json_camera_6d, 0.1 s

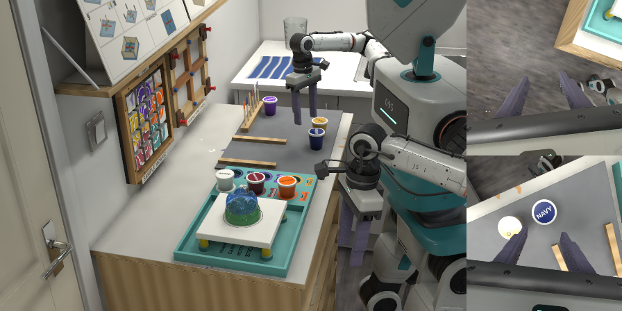R 249 -131 1950, 11 90 42, -73 36 -58, 68. L 250 201 1219, -4 88 47, -17 -47 87, 64. Base. Camera 953, -6 -87 -48
{"right": {"position": [0.249, -0.131, 1.950], "rotation": [0.670, 0.250, -0.699, -0.735, 0.357, -0.577], "gripper": 0.068}, "left": {"position": [0.250, 0.201, 1.219], "rotation": [-0.984, 0.047, -0.171, -0.173, -0.468, 0.867], "gripper": 0.064}, "base": [0.000, 0.000, 0.000]}

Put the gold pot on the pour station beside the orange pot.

{"right": {"position": [0.287, -0.147, 1.985], "rotation": [0.668, 0.237, -0.705, -0.734, 0.361, -0.574], "gripper": 0.068}, "left": {"position": [0.250, 0.201, 1.219], "rotation": [-0.984, 0.046, -0.171, -0.173, -0.467, 0.867], "gripper": 0.064}, "base": [0.000, 0.000, 0.000]}
